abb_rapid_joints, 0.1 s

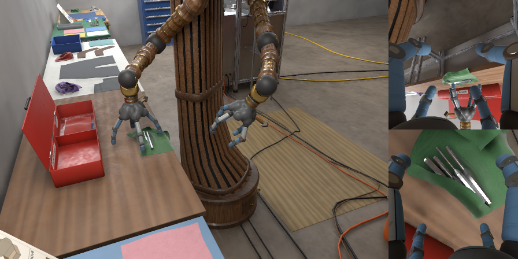R joints 9 -52 68 112 47 -88 -28, -140 -623 895, 0 0 -100, 76 -65 0, 195, tips 0 -110 179, 110 0 179, 0 110 179, -110 0 178. L joints -50 47 -39 46 63 -88 -138, 241 -474 932, -56 -12 -82, 71 -57 -40, 119, tips 0 70 179, 70 0 179, 0 -69 179, -69 0 179. Torso joints 531. Base. Camera 654 -1505 1599, -42 75 -51, 88 47 -3
T_ROB_R: MoveAbsJ [9.1,-51.9,68.5,112.4,47.3,-87.8,-28.1], vmax, fine, tool0;
T_ROB_R: g_MoveTo 195.4;
T_ROB_R: Set_thumb [0.0,-109.9,179.3];
T_ROB_R: Set_index [109.9,0.4,178.8];
T_ROB_R: Set_middle [0.1,109.7,179.1];
T_ROB_R: Set_ring [-109.8,-0.2,178.5];
T_ROB_L: MoveAbsJ [-49.6,47.1,-39.4,46.4,62.5,-87.6,-138.2], vmax, fine, tool0;
T_ROB_L: g_MoveTo 119.4;
T_ROB_L: Set_thumb [0.0,69.6,178.7];
T_ROB_L: Set_index [69.6,0.1,178.5];
T_ROB_L: Set_middle [0.0,-69.3,178.6];
T_ROB_L: Set_ring [-69.2,0.0,178.6];
Set_torso [530.8];
Set_base [0.0,0.0,0.0];

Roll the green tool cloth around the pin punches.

T_ROB_R: MoveAbsJ [9.0,-52.4,68.3,112.5,48.2,-87.6,-29.7], vmax, fine, tool0;
T_ROB_R: Set_thumb [0.0,-108.4,179.2];
T_ROB_R: Set_index [107.9,0.3,178.9];
T_ROB_R: Set_middle [-0.1,108.1,178.9];
T_ROB_R: Set_ring [-107.9,-0.2,178.9];
T_ROB_L: g_MoveTo 119.5;
T_ROB_L: Set_thumb [0.0,69.2,178.8];
T_ROB_L: Set_index [69.2,0.1,178.6];
T_ROB_L: Set_middle [0.0,-69.8,178.6];
T_ROB_L: Set_ring [-68.9,0.0,178.6];
Set_base [0.1,-0.1,0.0];
